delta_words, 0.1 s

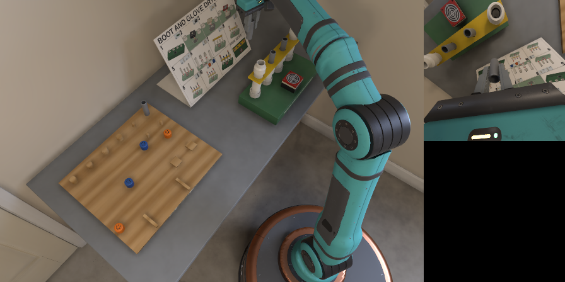R 135 696 853, -1 100 0, -81 -1 -59, 20. Base. Camera 989, 0 87 50, 100 0 0

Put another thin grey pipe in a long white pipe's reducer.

R right 63 up 9 away 33 ccw 5 close 10 B500500500
